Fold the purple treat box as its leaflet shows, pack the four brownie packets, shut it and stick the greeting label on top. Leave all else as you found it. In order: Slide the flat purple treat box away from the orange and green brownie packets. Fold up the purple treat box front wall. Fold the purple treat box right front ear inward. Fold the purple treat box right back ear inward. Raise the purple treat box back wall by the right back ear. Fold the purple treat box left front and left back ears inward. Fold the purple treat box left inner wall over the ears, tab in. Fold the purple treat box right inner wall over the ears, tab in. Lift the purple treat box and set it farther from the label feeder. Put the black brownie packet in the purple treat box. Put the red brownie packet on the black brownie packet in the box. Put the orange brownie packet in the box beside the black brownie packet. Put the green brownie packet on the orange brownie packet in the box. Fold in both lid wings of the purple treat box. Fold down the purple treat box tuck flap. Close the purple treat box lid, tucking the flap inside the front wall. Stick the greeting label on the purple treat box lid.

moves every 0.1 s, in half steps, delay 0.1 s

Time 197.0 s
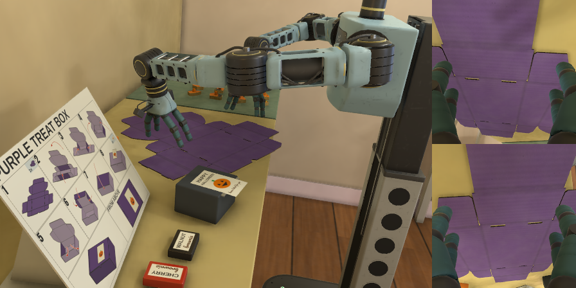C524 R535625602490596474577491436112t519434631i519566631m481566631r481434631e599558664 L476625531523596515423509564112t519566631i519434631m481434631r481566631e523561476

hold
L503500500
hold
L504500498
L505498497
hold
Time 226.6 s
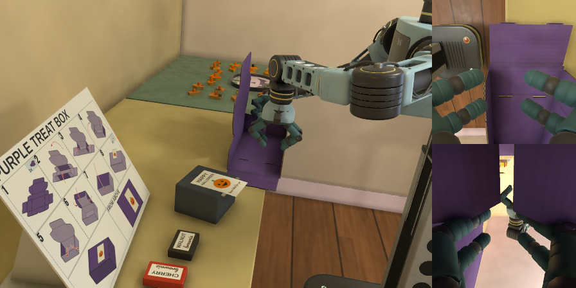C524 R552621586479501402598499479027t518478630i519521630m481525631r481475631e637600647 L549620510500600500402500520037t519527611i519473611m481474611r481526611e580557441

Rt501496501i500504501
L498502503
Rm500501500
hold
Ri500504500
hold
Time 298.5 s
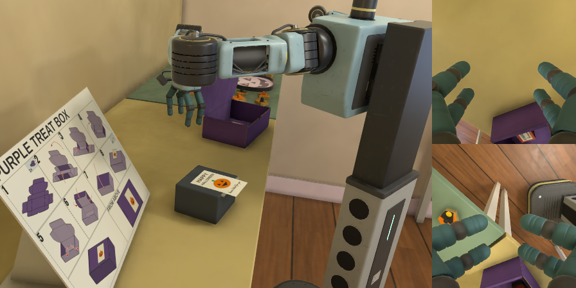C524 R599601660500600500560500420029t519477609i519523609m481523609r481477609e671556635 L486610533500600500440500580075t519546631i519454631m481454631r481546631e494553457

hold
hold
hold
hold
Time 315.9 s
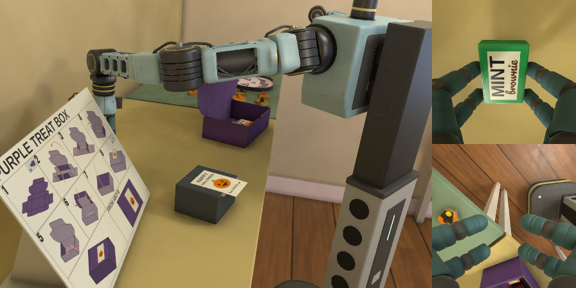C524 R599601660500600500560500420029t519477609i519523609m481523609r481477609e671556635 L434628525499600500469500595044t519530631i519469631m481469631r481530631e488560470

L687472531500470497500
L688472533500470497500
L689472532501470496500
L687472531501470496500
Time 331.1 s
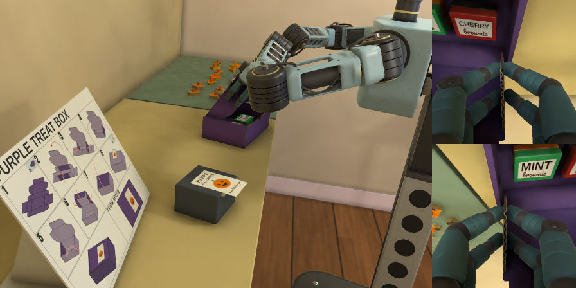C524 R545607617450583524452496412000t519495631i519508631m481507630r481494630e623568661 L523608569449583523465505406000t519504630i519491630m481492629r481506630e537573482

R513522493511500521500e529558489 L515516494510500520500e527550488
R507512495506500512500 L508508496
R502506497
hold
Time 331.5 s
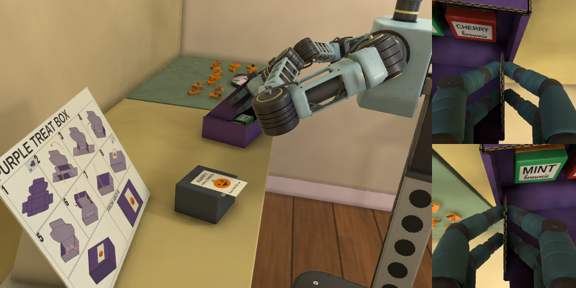C524 R547610616439574528452494412000t519495631i519508631m481508630r481494630e628579659 L526611568439574528465507407000t519504630i519491630m481492629r481506630e542584479

L501500498499500502500
hold
hold
L502498501
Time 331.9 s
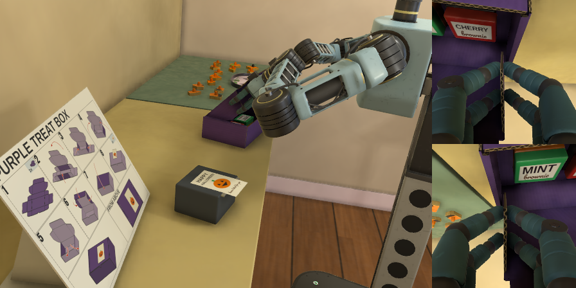C524 R547611616438573528453494412000t519495631i519508631m481508630r481494630e629579659 L525611568438573528465506407000t519504630i519491630m481492629r481506630e542584479

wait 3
R501504498t500509496i500487494m500491496r500510496
Rt500501500i500499500m500499500r500501500 Lt500488494i500519490r500481490
R502506497t500498500i500502500m500502500r500498500
R502508497t500496500i500504500m500504500r500496500
R511510493t500490500i500509500m500510500r500491500
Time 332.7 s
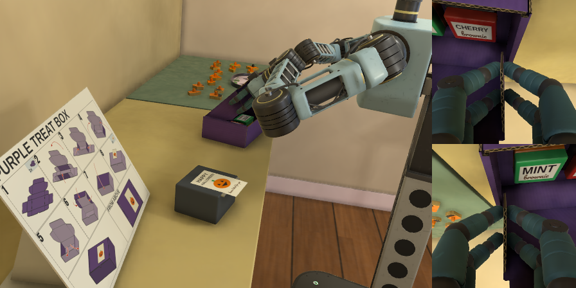C524 R547611616438573528453494412000t519493631i519509631m481509631r481492631e629579659 L526611568438573528465506407000t519504630i519491630m481492629r481506630e542584480

R523506490501498498500t500476499i500521499m500522500r500476499e510514497
R546498483501492486500t500466498i500530500m500531501r500468500
R566486478499486469500t500464497i500529500m500529500r500470500
R580476489492486453500t500482499m500519500r500481500
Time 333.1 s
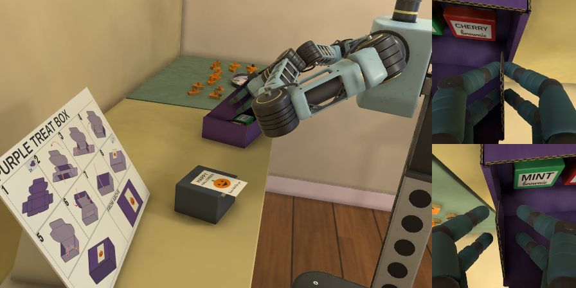C524 R550612614439574528454495412041t518470631i519527631m481528631r481473631e630581659 L525611568438573528465506407000t519504630i519491630m481492629r481506630e542584480

R584468510482490442500t500495501
R576472555477496441500
R561476597477494446500t500502501
R540470618477476454500
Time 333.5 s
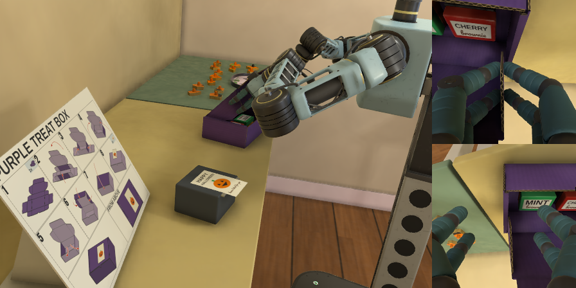C524 R562608614460590519459500409077t518452631i519546631m481546631r481455631e632577661 L525611568438573528465506407000t519504630i519491630m481492629r481505630e542584480

R518454613479452465500
R493434589480428477500
R473420563481410488500
R455412538479402488500
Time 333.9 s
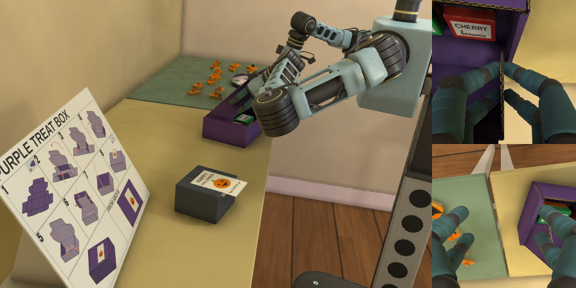C524 R567603632479598502478497403077t518453631i519546631m481546631r481454631e643569667 L526611568438573528465506407000t519504630i519491630m481492629r481506630e542584480

R440410519477402484500e406464484
R418414484475412467500e349438460
R404422450477428454500e318412430
R404440412484448452500e320402409
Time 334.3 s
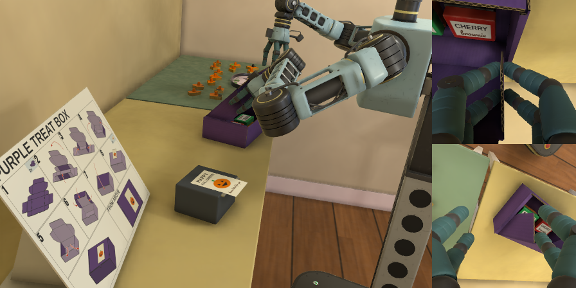C524 R559589636493598480528483406077t518453631i519546631m481546631r481454631e631564665 L526611568438573528465506407000t519504630i519491630m481492629r481506630e542584480

R414460383493466461500e350406397 Lt500489495m500517490e500500500
R431482364e391422406
R450500364500494490500e427436422
R474516388e460456451
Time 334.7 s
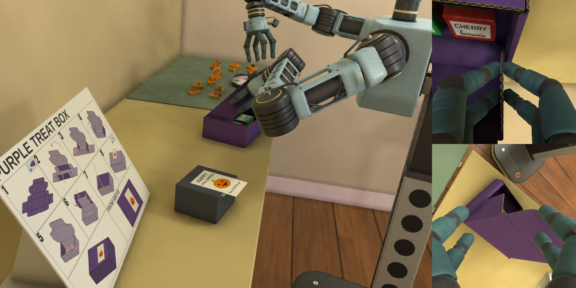C524 R545581620522594474545467417077t518453631i519546631m481546631r481454631e606549651 L525611568438573528465506407000t519505630i519491630m481491629r481505630e542584480

R496526421
R507522455
R509516479
hold
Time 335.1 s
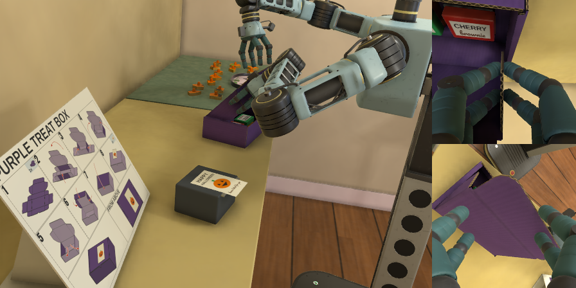C524 R541584605523594474544466417077t518453631i519546631m481546631r481454631e600544645 L525611568438573528465506407000t519505630i519491630m481491629r481505630e542584480

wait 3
L503500500t500494498i500510496m500510496r500491496
L503502500t500499500i500499500m500500499r500499500
Lt500502500i500498500m500498500r500502500
L504504498t500504500i500496500m500496500r500504500
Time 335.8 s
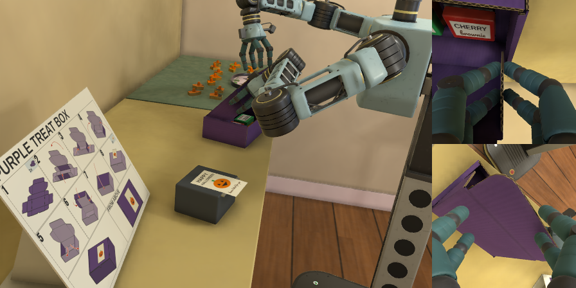C524 R542585604523594474544466417077t518453631i519546631m481546631r481454631e601544645 L526611568438573528465506407000t519505631i519491630m481490630r481506630e542584480

L512506494t500513500i500489500m500489500r500512500
L524504489498502499500t500528499i500477501m500476501r500525500e509514495
L544498476489508491500t500538498i500468501m500467501r500534500e506508492
L558488462479514478500t500541498i500462500m500462501r500538500
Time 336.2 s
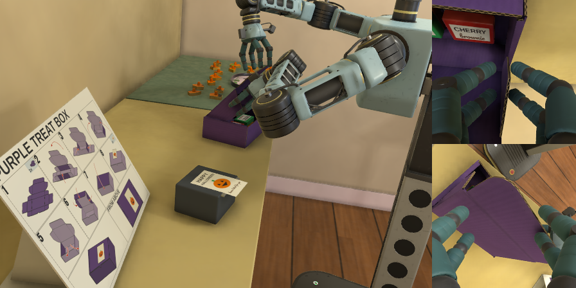C524 R542585604523594474544466417077t518453631i519546631m481546631r481454631e601544645 L527612568438573528465506407024t519520631i519480631m481480630r481517631e543585479

L560476443471514462500t500532500i500460497m500460497r500536500
L547468428470508448500t500526496i500466493m500466493r500535495
L510470403471504444500t500517496i500479495m500480495
L465480386474502446500
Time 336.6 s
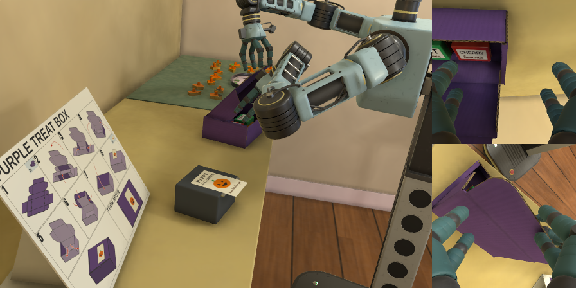C524 R542585604523594474544466417077t518453631i519546631m481546631r481454631e601544645 L535610560452585522459501409112t519564630i519436630m481435630r481560631e543583477

L415484395480502454500
L378484419484500465500
L352484462490500477500
L339492503
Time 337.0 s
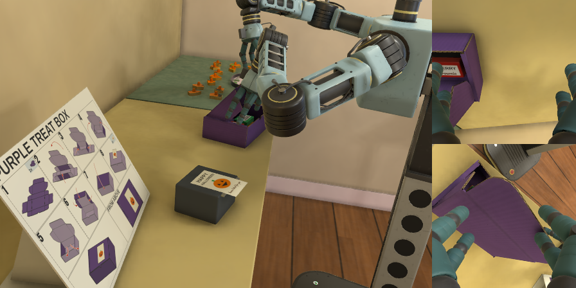C524 R542585604523594474544466417077t518453631i519546631m481546631r481454631e601544645 L526607544477597511458501409112t519574626i519426627m481426627r481573627e544577465

L340506545
L345522574
L356532595499498502500
R506500499 L375540610
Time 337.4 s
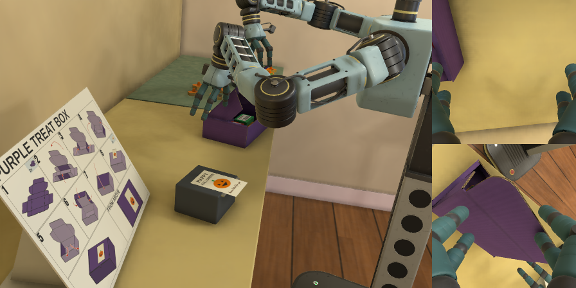C524 R542585604523594474544467417077t518453631i519546631m481546631r481454631e601544645 L501608547484598509458501409112t519574626i519426627m481426627r481573627e539575475

R510504497 L426540630
R517510495 L480540648499500504500
R521514493 L529538660499500502500
R523516493 L555538663
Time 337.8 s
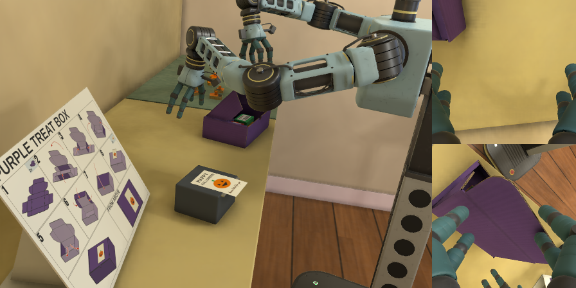C524 R542586604523594474544467417077t518453631i519546631m481546631r481454631e601544645 L485614566485599508459501409112t519574626i519426627m481426627r481573627e536573499

R522516492 L568540653499500502500
R522518492 L573542634499500502500
R520518490 L571546594
R519518492 L564544558
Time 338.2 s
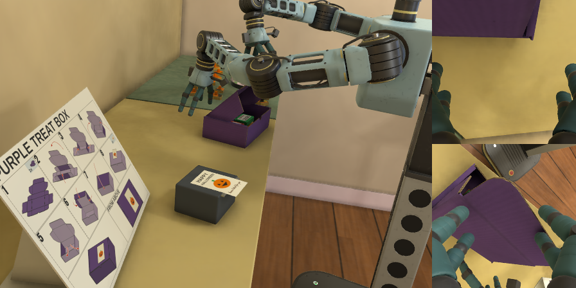C524 R545588603522594474544466417077t518453631i519546631m481547631r481454631e603546648 L494621590486599506459500409112t519574626i519426627m481426627r481573627e541572520

R509516495502500501500 L546532526
R500516497503500505500 L527518508
R492514501505500509500
R492514501506498512500m500499500
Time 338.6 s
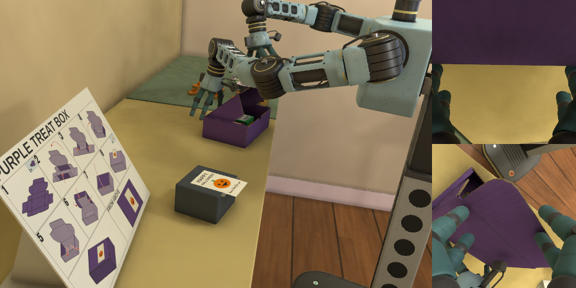C524 R547591602522594474544467417077t518453631i519546631m481547631r481454631e604547649 L502627598485599506459500409112t519574626i519426627m481426627r481573627e544575525

R493510502504500511500
Ri500498500
hold
R498502499502500501500i500494501
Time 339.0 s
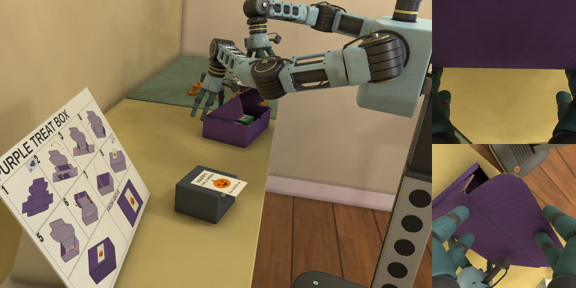C524 R546593603517596476546471416082t518453631i519551631m481547631r481454631e605547650 L503627598485599506459500409112t518574626i519426627m481426627r481573627e544575525

Ri500492501
Ri500491501m500498500 Lt500499501
Ri500490501
Ri500489501 L501500498
Ri500489501 L500500497
Ri500488501
R498502499i500487501
hold
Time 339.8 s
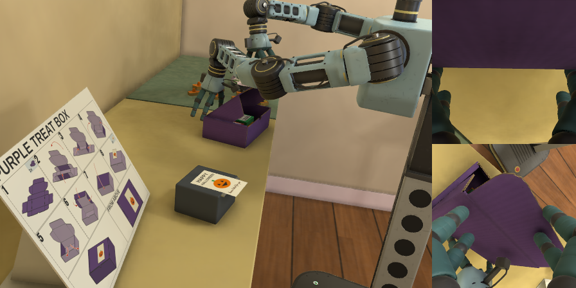C524 R546593602517596477547471416081t518453631i519550630m481545631r481454631e605547650 L503627597485599506459500409112t518574627i519426627m481426627r481573627e544575525

Ri500486501m500501500
Lt501499500
Ri500486501
R497506500505502509500i500486501 Li500501500
R497512500511502521500i500485501
R499518502521502542500m500502501 Lt500500499
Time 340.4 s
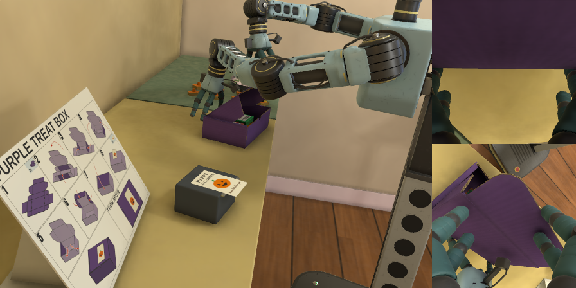C524 R546593602516596477547472416080t518453631i519549631m481545631r481454631e605547650 L502627597485599506459500409112t519573627i519426627m481426627r481573627e544575525

R504524498530500562500i500484501
R512528494536502577500i500481501
R520532488539502587500i500477501 Lt500502499i500501500m500502500r500499500
R524534483540500582500i500474501 Lt500498501i500507503m500508503r500493503
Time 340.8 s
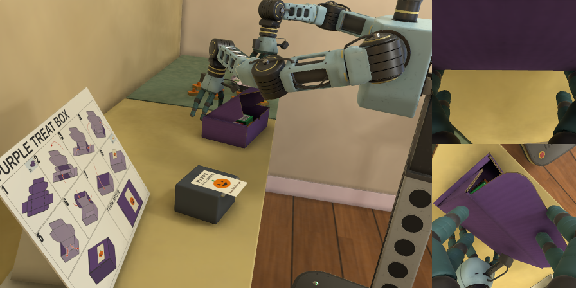C524 R547595603490599489551496414086t518453631i519555630m481549631r481454631e612546656 L502627597485599507459500409112t518573626i519427627m481426627r481573627e544575525

R522534482538496571500i500473501m500498500 L504500498500502500500t500492504i500515506m500516506r500485506
R518526484530494552500i500476500m500499500 Lt501486505i500524507m500524507r500477507
R511516489519496530500t500502500i500479499 Lt501487505i500519506m500517505r500483505
Rt500505501 Lt500496502i500508502m500504501r500496501
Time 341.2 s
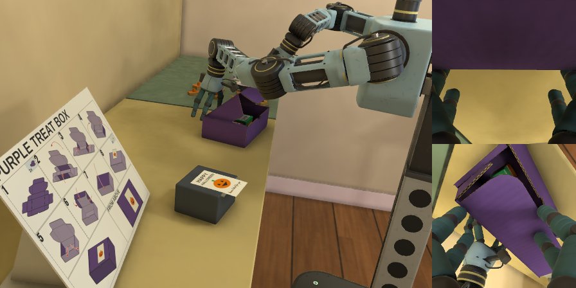C524 R549600601452587508546533418078t518450631i519544631m481546631r481454631e617546660 L502627598486599507459501409112t518567629i519435630m481440632r481561632e544575525

R501504498i500485499 Lt500503500i500499500m500493498r500507498
Rt500507501i500488499 Lt500506499i500495499m500488497r500511497
R499502502502500501500i500489500 Lt500506498i500493498m500488497r500511497
Rt501507501i500491500 Lt500505498i500493498m500490497r500509497
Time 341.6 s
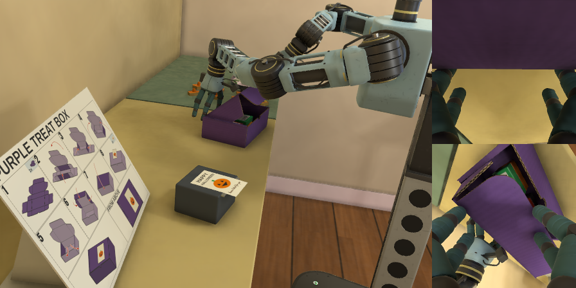C524 R550601600447584511545539420073t518450631i519540631m481546631r481454631e617547659 L502627598486599507460500409111t518565630i519438631m481441632r481559632e544575525

R496504502503498500500t501508500i500492500m500500499 L504502498t500505498i500493497m500492497r500508497
R489510501513494493500i500493500 Li500493497m500494497r500506497
R479520501524488486500t500508500i500494500 Li500493497r500505498
R467526500533476480500i500494500 Lt500502499m500497499
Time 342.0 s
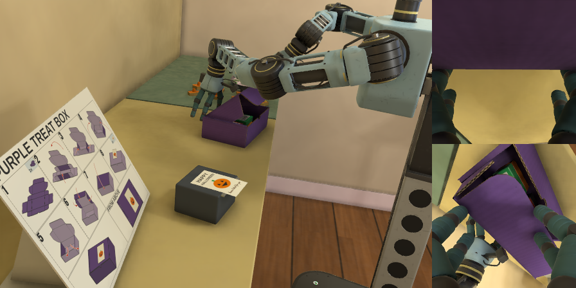C524 R550601600448584512546540421073t519452631i519542631m481546631r481454631e617547659 L502627597486599507459500409112t518571628i519435630m481431629r481569629e544575525

R456530501535466479500t500506501m500500501 Li500493497m500498499
R454530500530456478500t500504501i500496500
R457532497524452476500t500499500i500499500e467492471
R464534494518452474500t500495500i500502500
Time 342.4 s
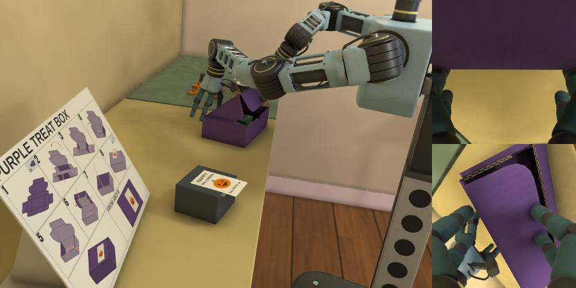C524 R544605600455587520563546437063t519459631i519538631m481547631r481454631e609545653 L502627597486599507459500409112t518572628i519432629m481428628r481572628e544575525

R469536494512454471500i500503500 Li500495498r500501500
R479538494504468472500i500504500
R490540497494482472500i500504500 Lm500499500
R498542499488492470500t500499500i500503500
